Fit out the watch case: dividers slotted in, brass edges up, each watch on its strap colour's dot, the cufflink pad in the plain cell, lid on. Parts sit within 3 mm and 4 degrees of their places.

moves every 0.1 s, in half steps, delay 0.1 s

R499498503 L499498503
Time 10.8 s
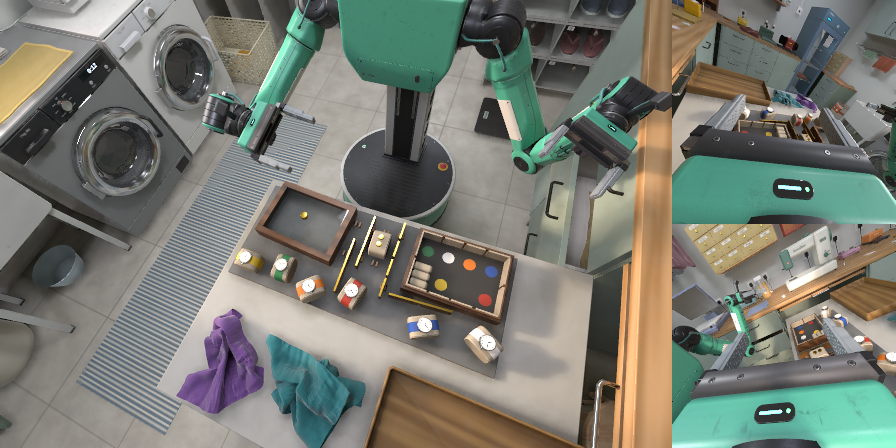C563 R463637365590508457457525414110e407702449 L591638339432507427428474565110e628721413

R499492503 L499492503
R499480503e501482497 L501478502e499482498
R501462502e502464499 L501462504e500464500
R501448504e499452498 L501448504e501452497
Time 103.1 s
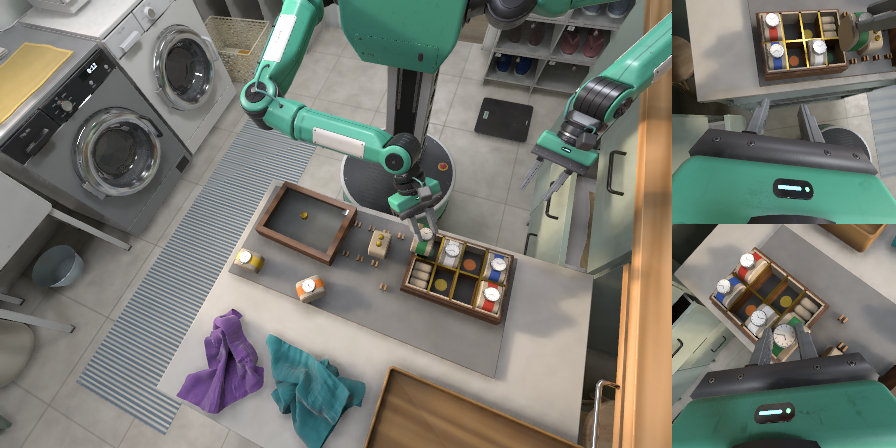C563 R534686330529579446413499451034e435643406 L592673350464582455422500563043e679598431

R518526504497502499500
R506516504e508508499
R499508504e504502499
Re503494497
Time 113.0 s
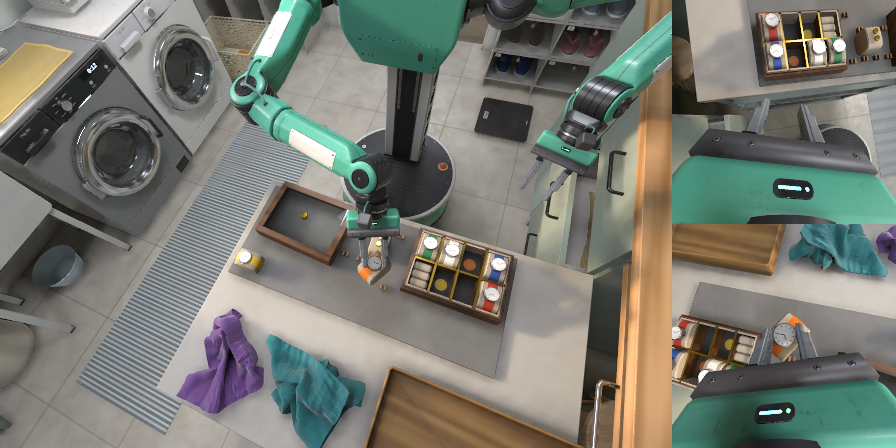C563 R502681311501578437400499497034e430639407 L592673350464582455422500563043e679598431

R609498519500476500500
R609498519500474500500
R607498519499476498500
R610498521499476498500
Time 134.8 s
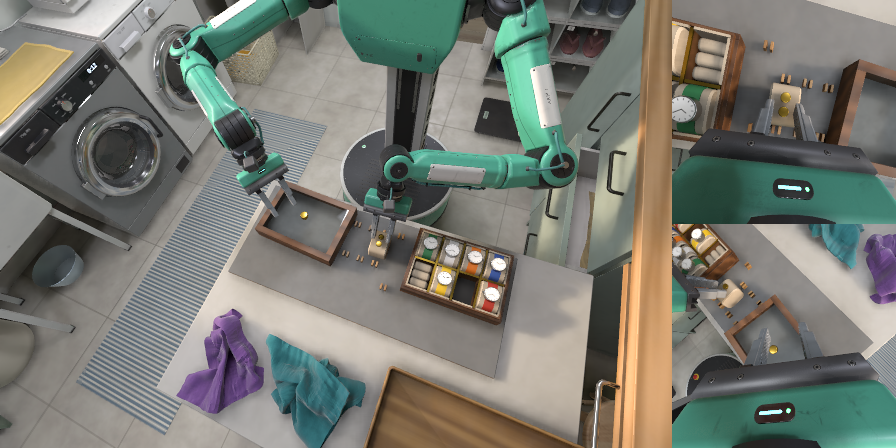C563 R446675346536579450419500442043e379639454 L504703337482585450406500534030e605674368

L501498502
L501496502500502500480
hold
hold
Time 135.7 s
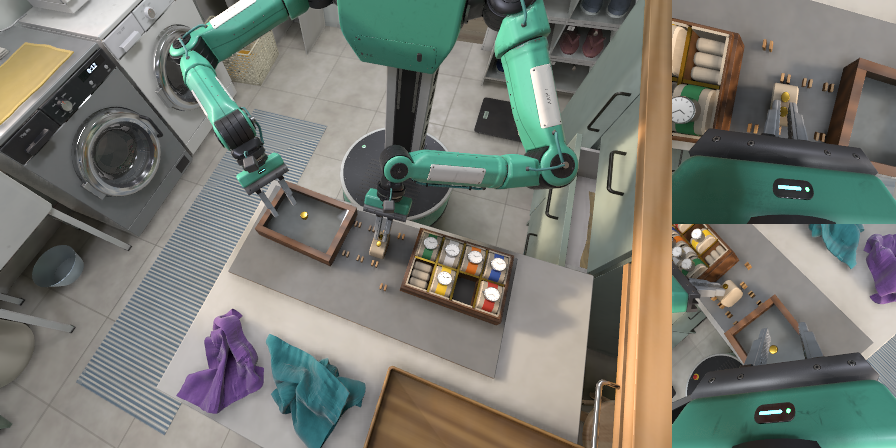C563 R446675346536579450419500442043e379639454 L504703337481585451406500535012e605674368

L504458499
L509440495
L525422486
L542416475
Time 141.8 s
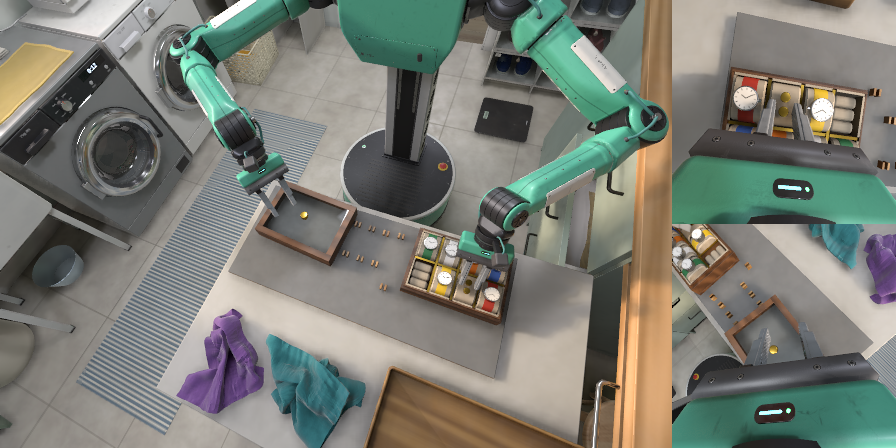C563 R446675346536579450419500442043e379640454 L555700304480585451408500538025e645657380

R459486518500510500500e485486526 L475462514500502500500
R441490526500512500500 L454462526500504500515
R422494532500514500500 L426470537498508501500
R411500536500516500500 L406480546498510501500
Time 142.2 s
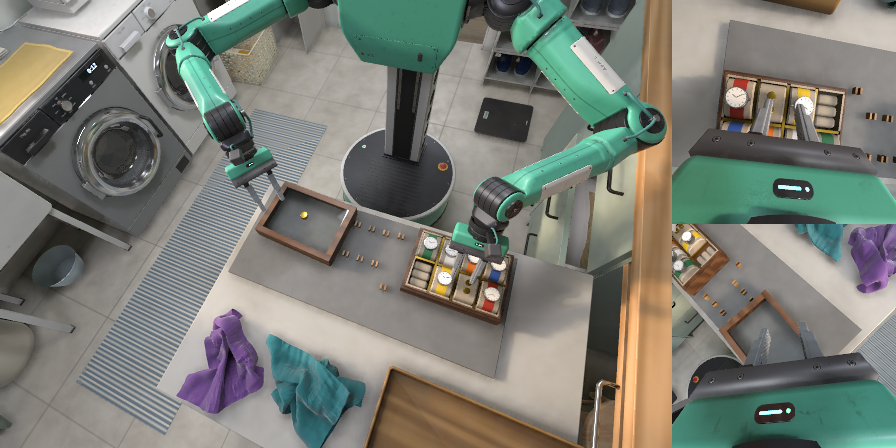C563 R436673350532579448415500448043e376637460 L548693307479585451408500540040e643657378

R418502533500516500500 L397488551500512500500
R432504529500514500500 L397494553500512500500
R452506520500510500500 L397498553500512500500
R468508513500506500500 L399498552501512502500
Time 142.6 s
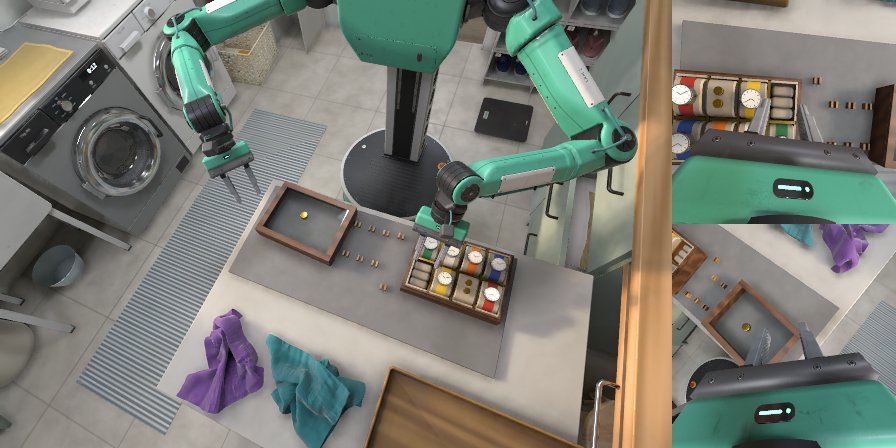C563 R420673356526579444410500457043e372637473 L528692317475585453412501548040e630662372

R484506508500504500500 L397498551499512503500
L399500552498512501500e418518476
L399500552500512500500e415514478
L399498550500512500500
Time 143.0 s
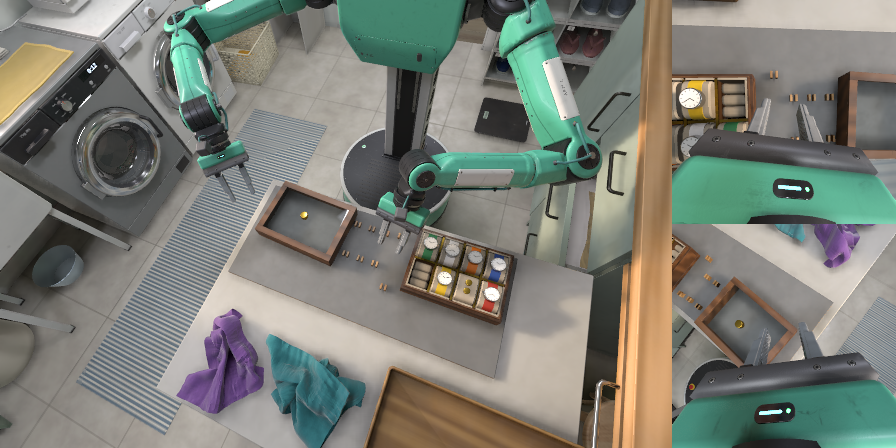C563 R417675357525579444409500459043e371637476 L506692328471584455416500555040e614667367

L399498552501512502500
L397496553499512503500
L399498552498512501500
L400500554500512500500
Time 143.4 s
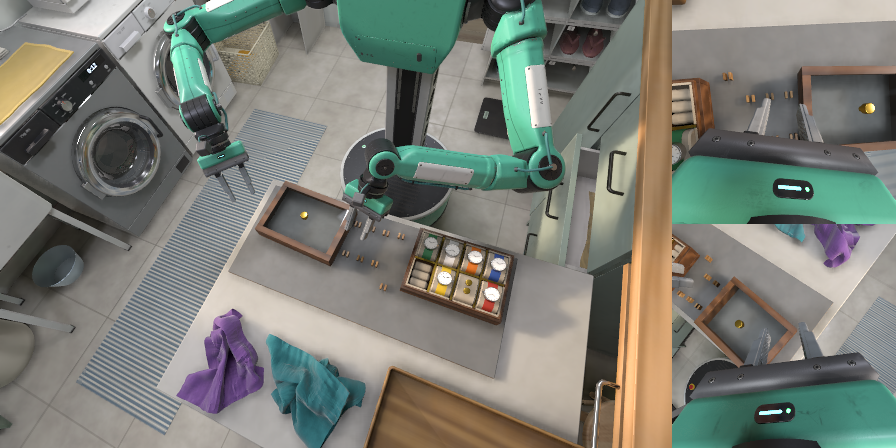C563 R417675357525579444409500459043e371637476 L485692338466584457421500562040e595670364

L399498552501512502500
L401498552499512503500
L409500549499510503500
L420504543498510501500
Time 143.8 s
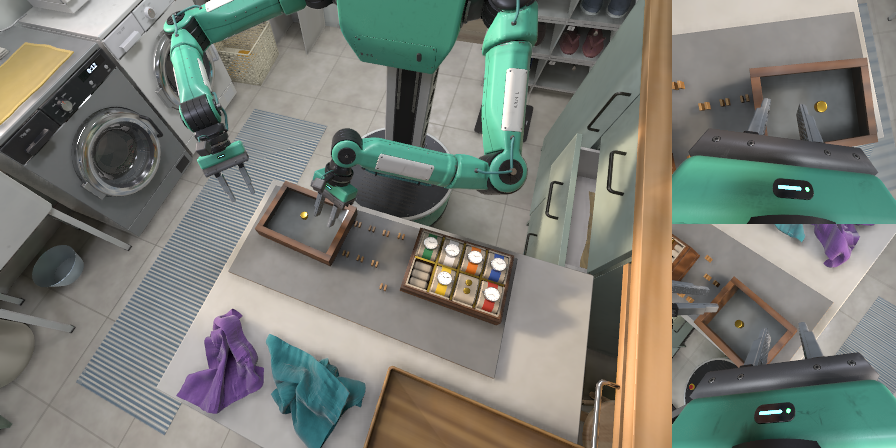C563 R417675357525579444409500459043e371637476 L463692349463584460427500568040e575671364

L433506535500508500500
L450506527501506502500
L472508518501504502500
L488508508
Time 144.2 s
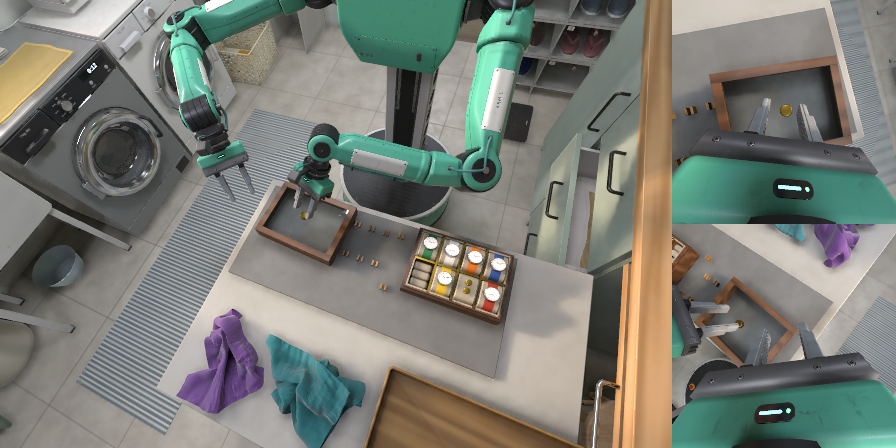C563 R417675357525579444409500459043e371637476 L450694356460584462430500572040e562671366

L497504503
hold
hold
L503498501
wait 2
L504498501
hold
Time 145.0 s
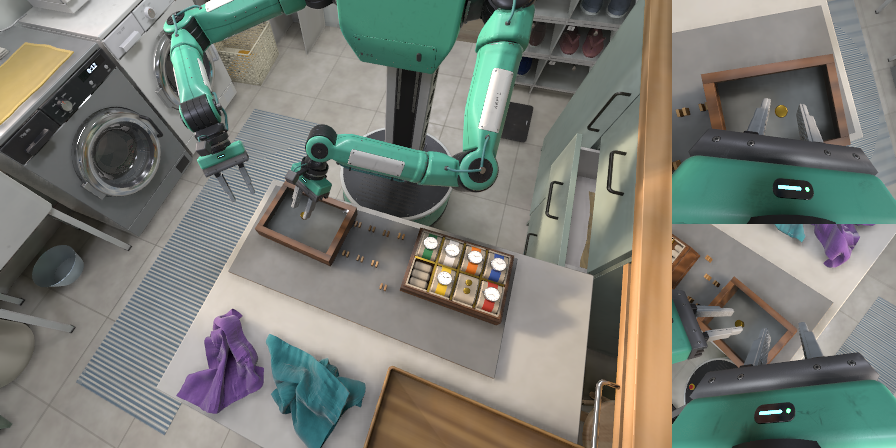C563 R417675357525579444409500459043e371637476 L449695356460584462431500572040e561672367

L504498501
hold
hold
hold
L503508501
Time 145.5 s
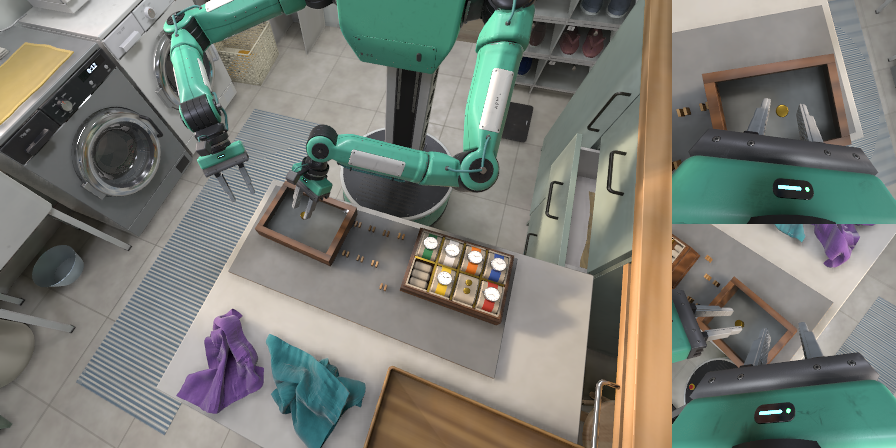C563 R417675357525579444409500459043e371637476 L449695356460584462431500572040e561672367

L504520501498500501500
L504530499
L503532501
L503526501
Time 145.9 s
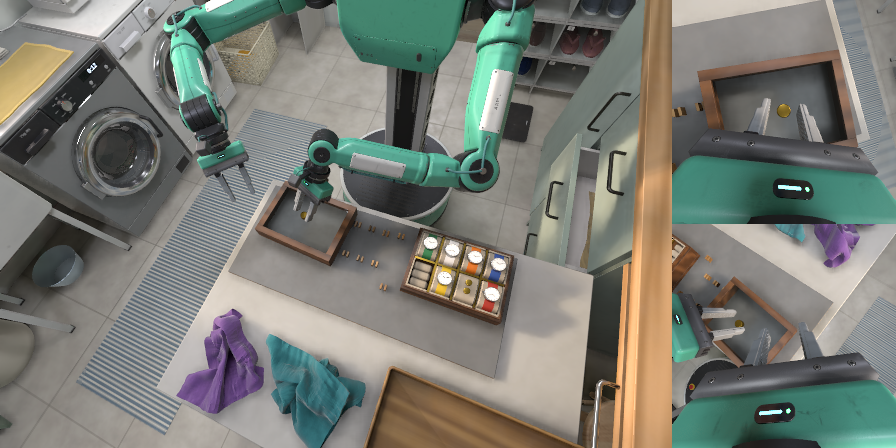C563 R417675357525579444409500459043e371637476 L450699356460583462431500572040e562673368

L503518501
L503508501
hold
hold
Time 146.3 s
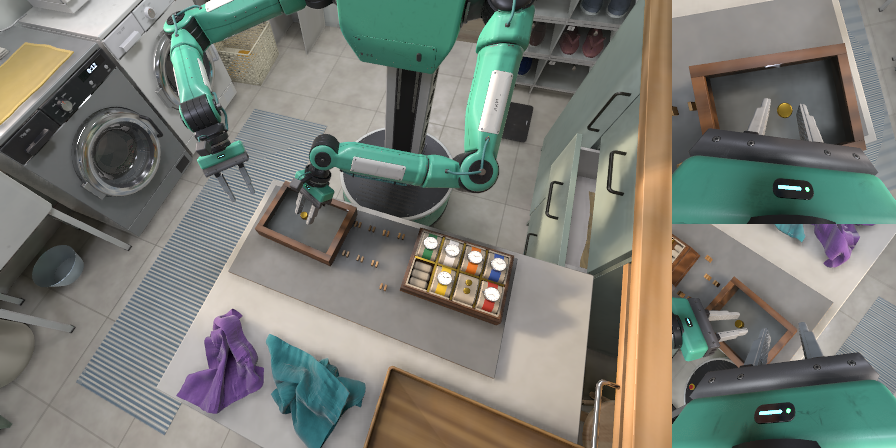C563 R417675357525579444409500459043e371637476 L450703356460583462431500572040e562675369

L503498501500500500472
hold
hold
hold
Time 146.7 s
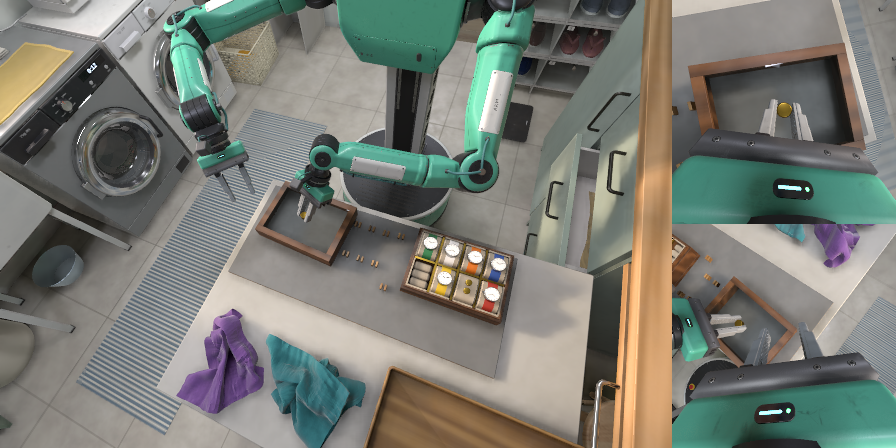C563 R417675357525579444409500459043e371637476 L450703356460583462431500572020e562675369

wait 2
L502488499
L502476499
L504454501
L510436499
L528418491
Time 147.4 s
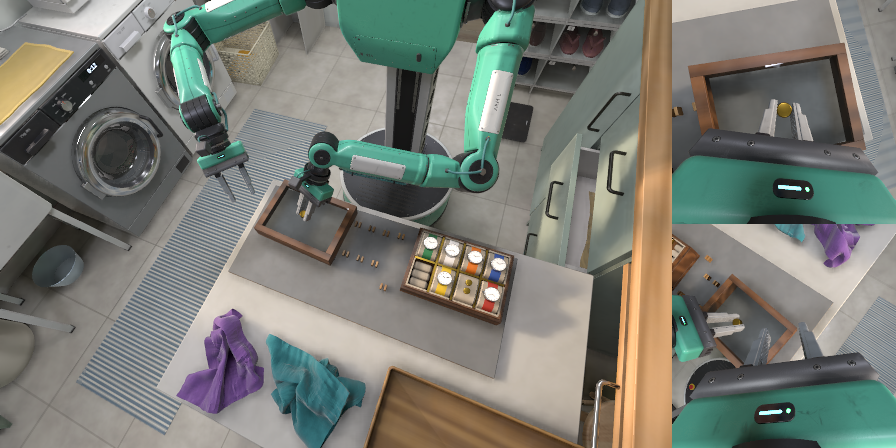C563 R417675357525579444409500459043e371637476 L450699356460584462431500572020e562674368

L551414481
L576426469501498502500
L593448463
L603472460500498500500
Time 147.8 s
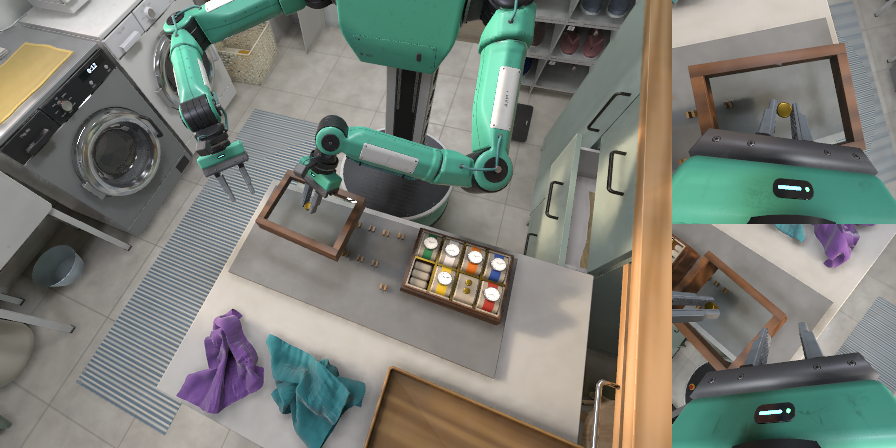C563 R417675357525579444409500459043e371637476 L459684352460583462431500572020e568667363

L606486459
L606494457500496500500
L608496456
L608498456498496501500
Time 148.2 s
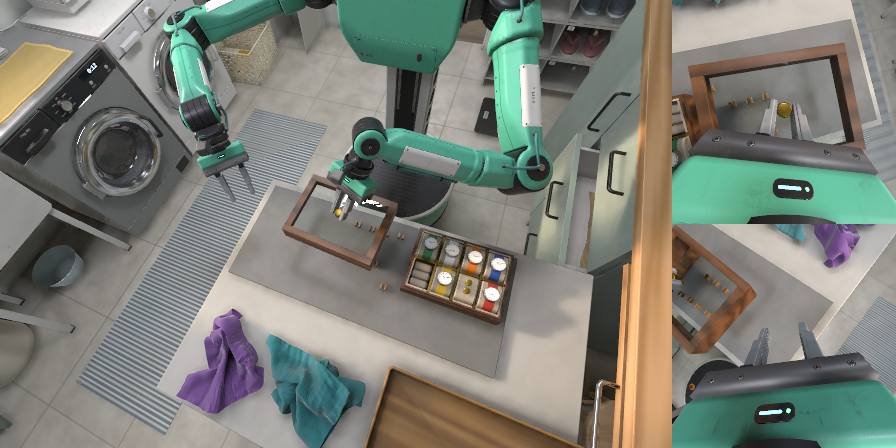C563 R417675357525579444409500459043e371637476 L480680344460583461430500571020e589666361

L608498458
L606496459
L606498459499498498500
L606498459499496498500
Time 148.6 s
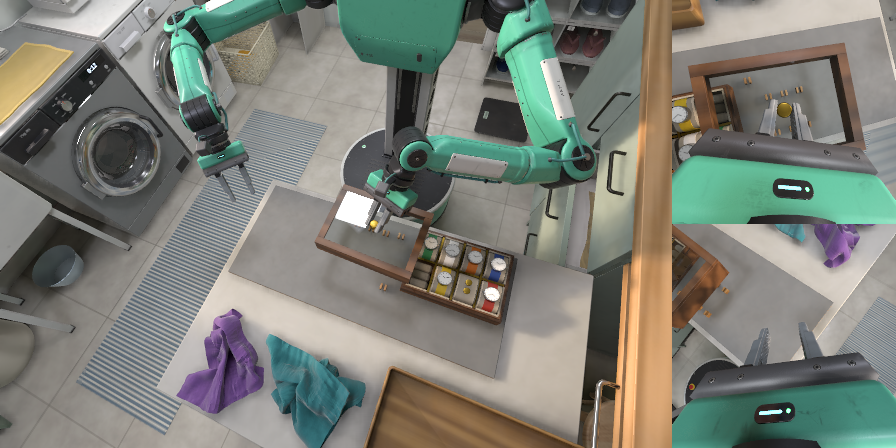C563 R417675357525579444409500459043e371637476 L502680334461583460429500570020e611664364

L606496459500496500500
L606496459
L606498459500496500500
L606500459
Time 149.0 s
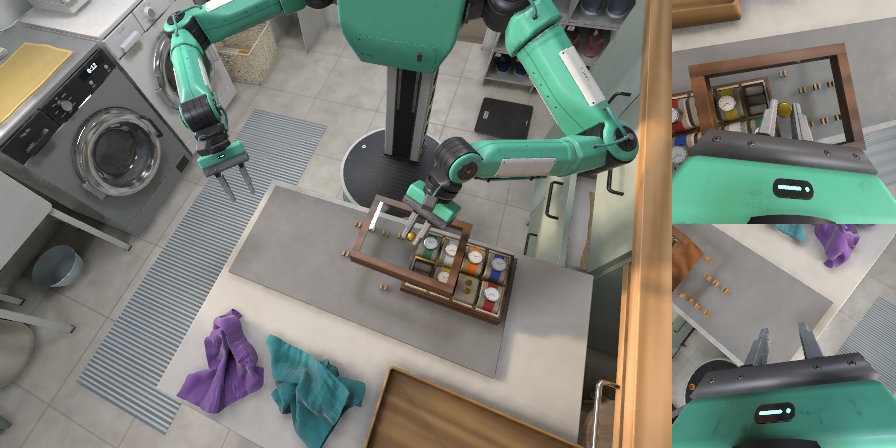C563 R417675357525579444409500459043e371637476 L523680326462583460427500569020e631659371

L603504460497496499500
L595514462
L580522469
L553534481
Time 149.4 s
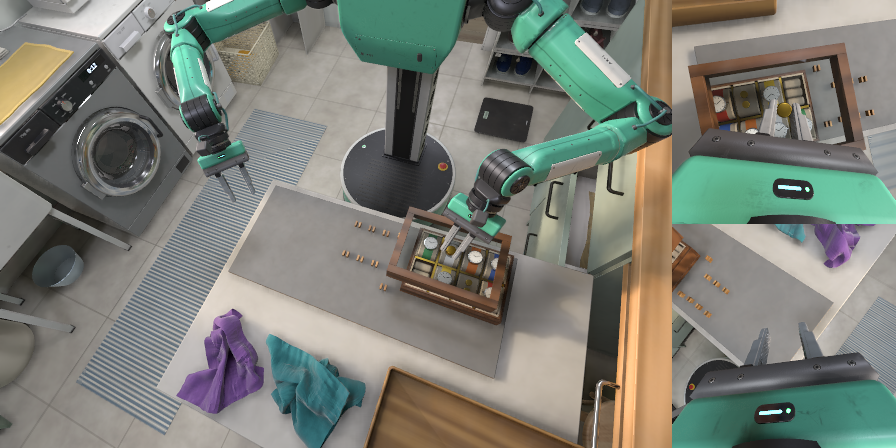C563 R417675357525579444409500459043e371637476 L544682317463583458426501567020e647653380

L525540492
L506534500
L503518501e500500500
L501506504
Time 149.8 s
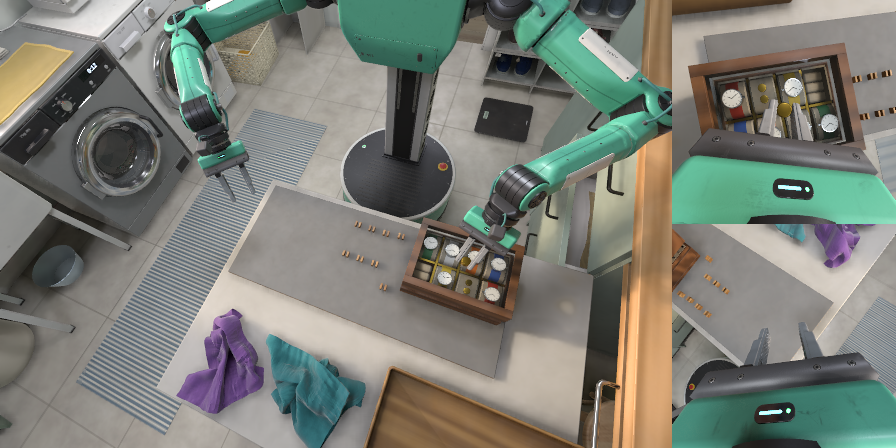C563 R417675357525579444409500459043e371637476 L551690314463583458426501567020e651653384

hold
hold
hold
L499496503
L497494503
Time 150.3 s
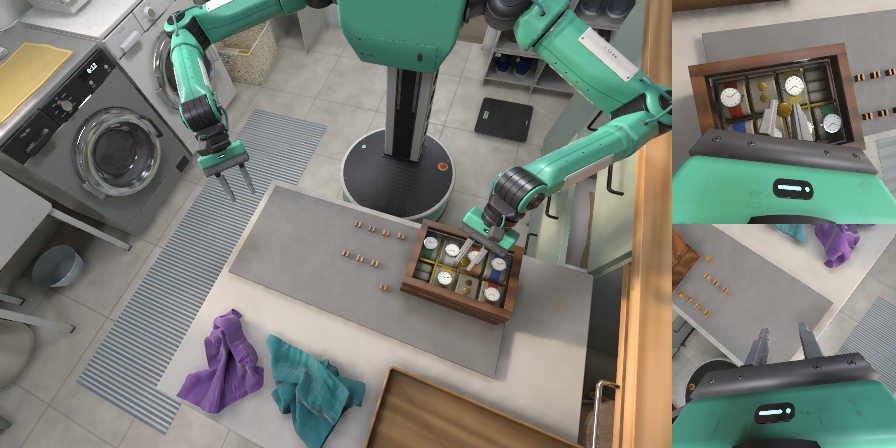C563 R417675357525579444409500459043e371637476 L551691314463583458426501567020e652652384

R501498502
hold
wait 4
L499498503
L499500503502500499500
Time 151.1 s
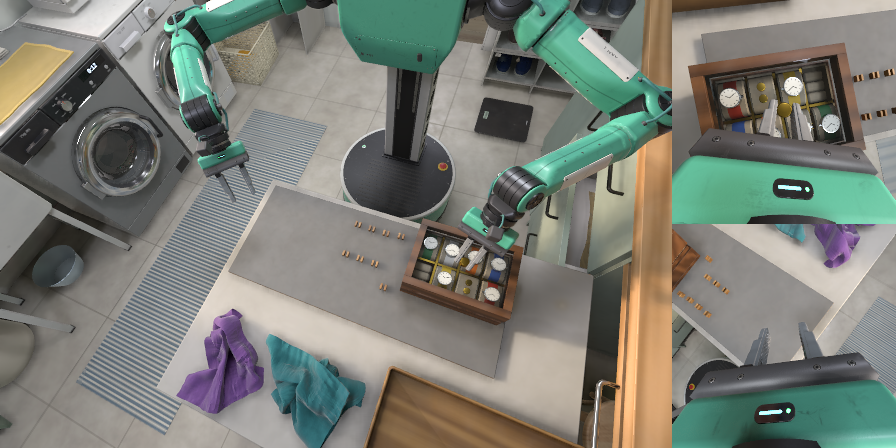C563 R417675357525579444409500459043e371637476 L551691314463583458426501567020e651652384

L499504503
L501506502
L501508504
L501508504
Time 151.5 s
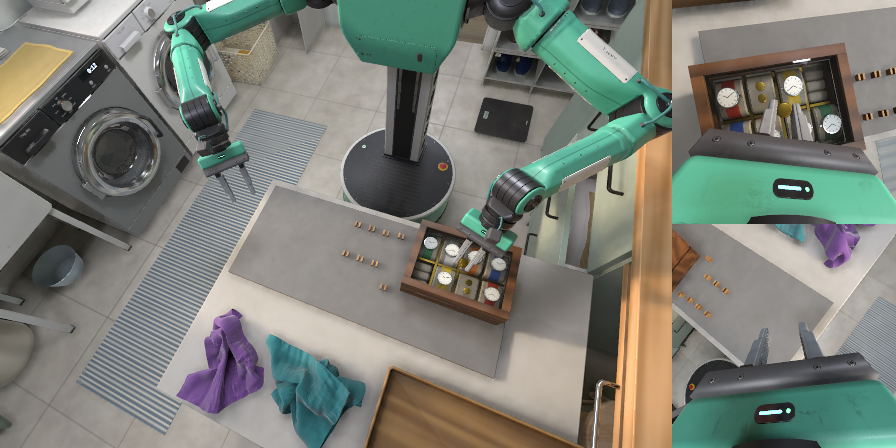C563 R417675357525579444409500459043e371637476 L551693314463584459426500567020e651653384

L501508504
L501508502
L501508502
L501508502500500500500
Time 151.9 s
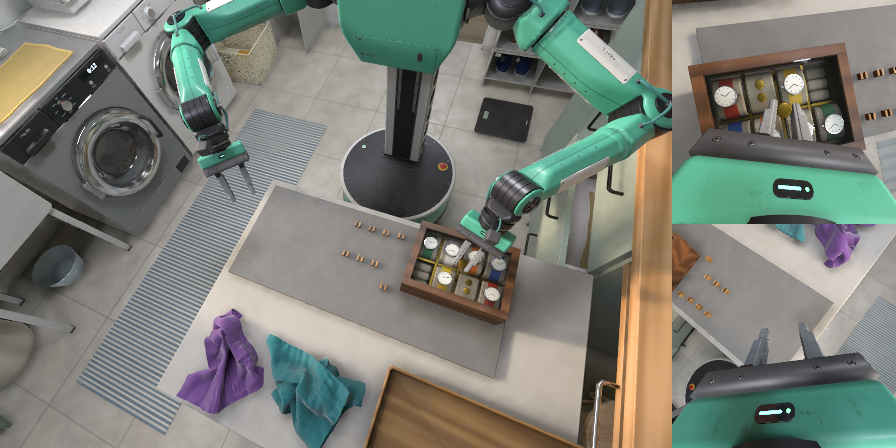C563 R417674357525579444409500459043e371637476 L551694314463583459426500567020e651654384

L501496502
hold
hold
hold
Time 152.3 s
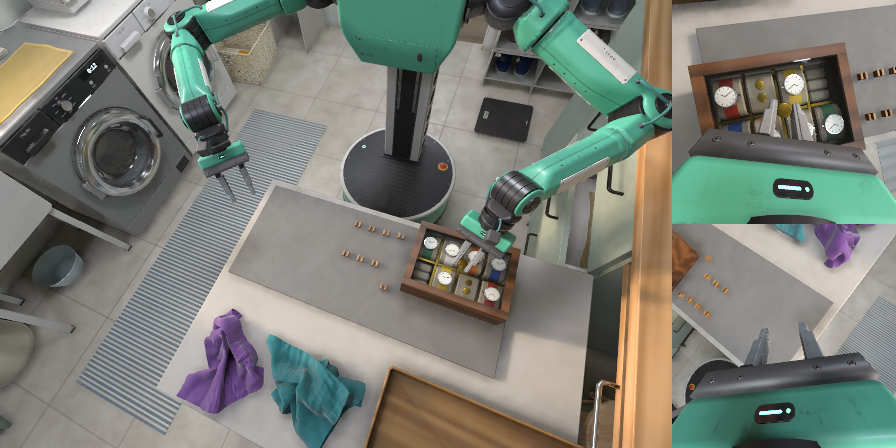C563 R417675357525579444409500459043e371637476 L551694314463583459426500567020e651654384

hold
hold
L501498502500500500516
hold
hold
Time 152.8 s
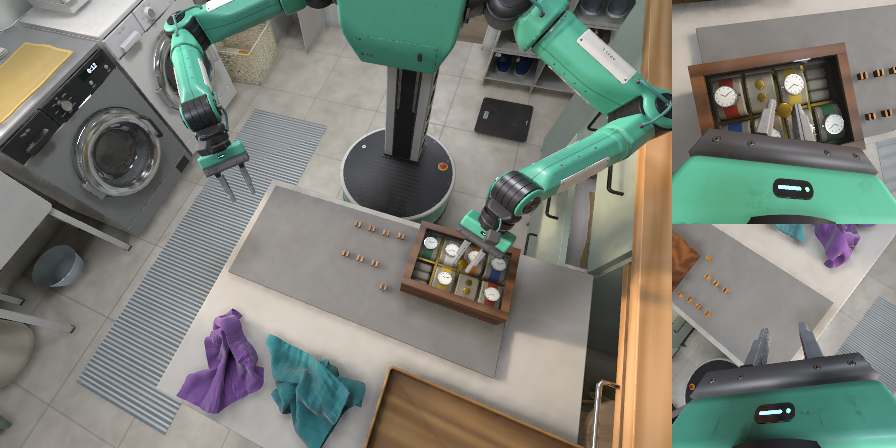C563 R417675357525579444409500459043e371637476 L551694314463584459426500567035e651654384

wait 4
L501488502
L501474502
L501454502
L500438506500500500540
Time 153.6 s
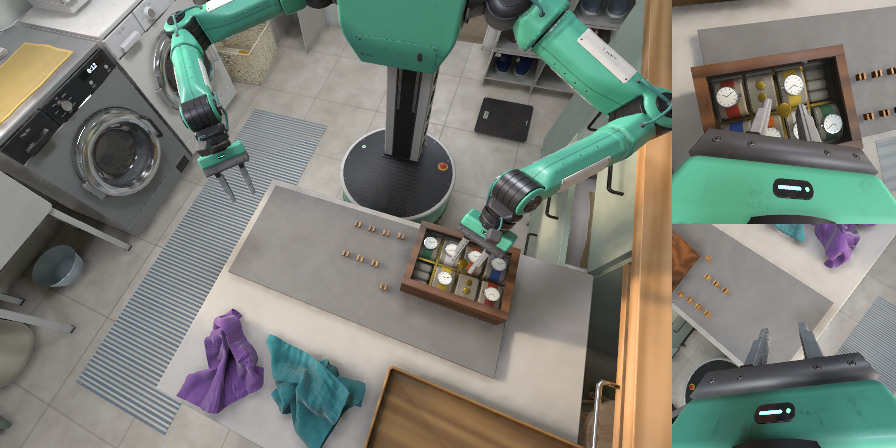C563 R417675357525579444409500459043e371637476 L551692314463584459426500567036e651653384

L502418512500500500540
L504410524500500500540
L510414543500500500540
L513430565500500500532
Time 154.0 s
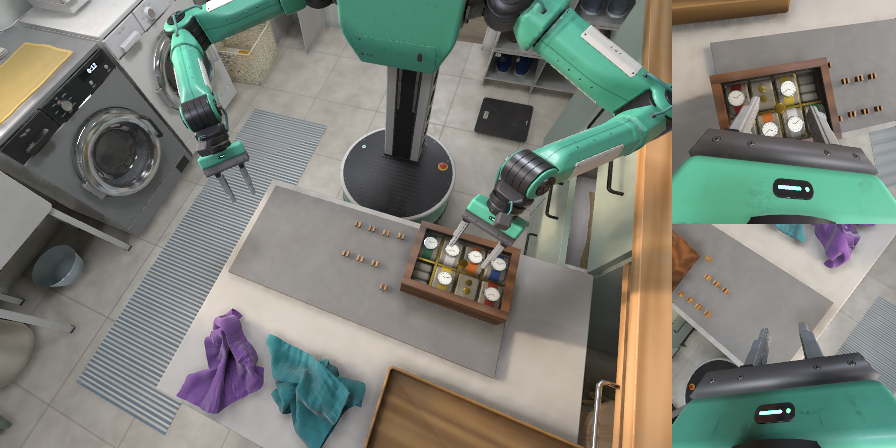C563 R417675357525579444409500459043e371637476 L551677316463584459426500567078e652648383

L519458582
L519482589
L517498583
L514504567
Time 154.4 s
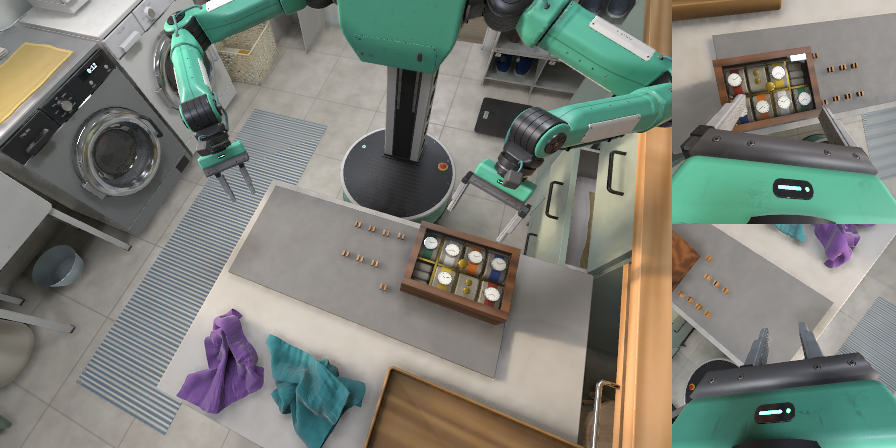C563 R417675357525579444409500459043e371637476 L555668332463584459426500567110e659642388

L510508549
L507510534
L504506520
hold
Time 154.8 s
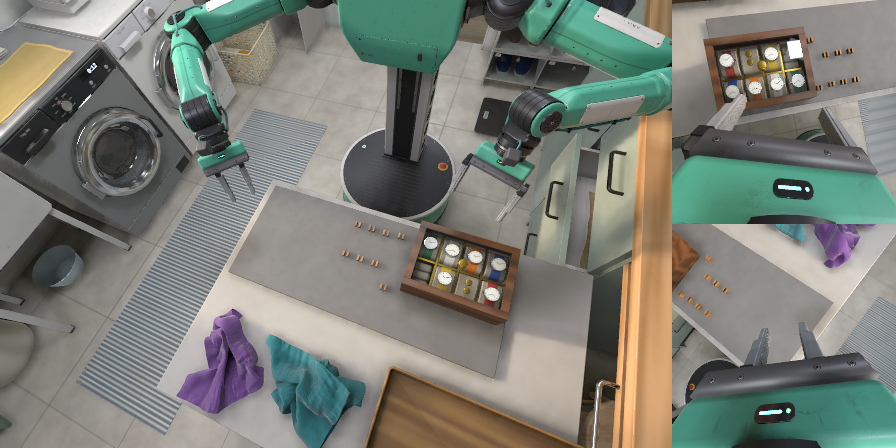C563 R417675357525579444409500459043e371637476 L557669342463584459426500567110e664638394

hold
hold
hold
hold
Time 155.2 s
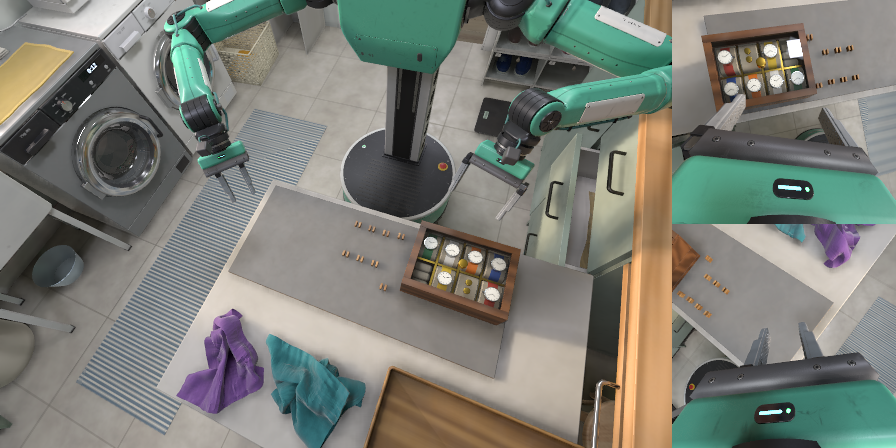C563 R417675357525579444409500459043e371637476 L557670343463584459426500567110e665637394

hold
hold
hold
hold
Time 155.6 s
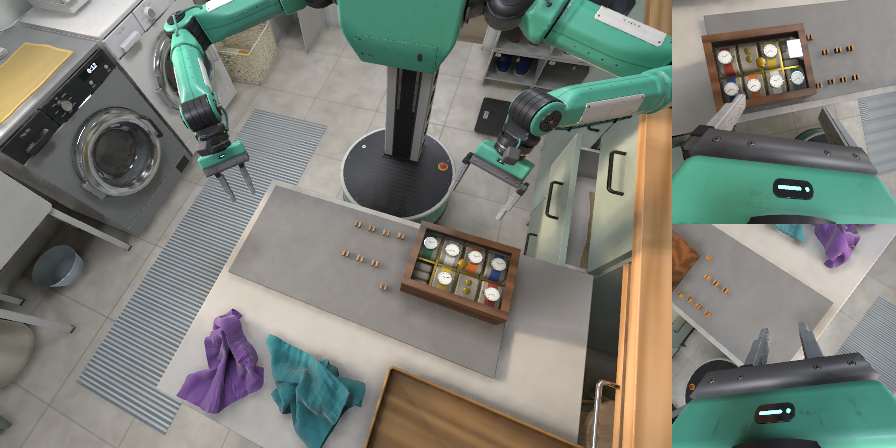C563 R417675357525579444409500459043e371637476 L557670343463584459426500567110e665637394

done
